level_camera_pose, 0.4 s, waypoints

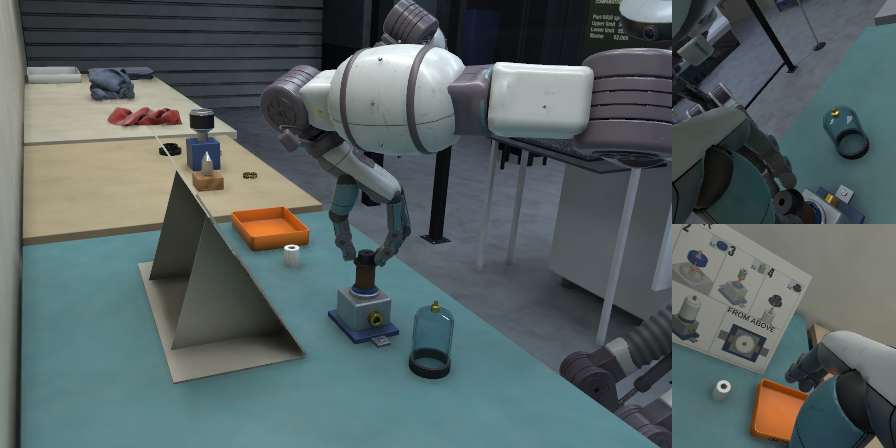R 36 260 1209, 0 100 0, -99 0 -15, 119, tips 21 -14 152, 30 130 154, 6 130 155. L 60 360 876, -1 100 1, -100 -1 5, 28, tips 22 -34 153, 33 -81 155, 9 -83 155. Camera 1293, 1 34 94, 100 -4 0
R509565552500600500401500485119t500500500i500500500m500500500 L515590469499600501400499505028t500500500i500500500m500500500

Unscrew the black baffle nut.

L515590469500600500408500539020t500497500i500510500m500501500
